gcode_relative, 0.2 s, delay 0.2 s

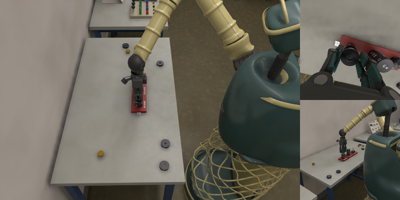R 642 -124 118, 0 0 -100, 10 -99 0, 48. Base. Camera 509 769 1153, 5 -64 -77, -100 -8 1

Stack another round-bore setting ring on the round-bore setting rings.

G91 G1 X0.0 Y0.1 Z-8.2 A0.0 B0.0 C0.0 S38.3
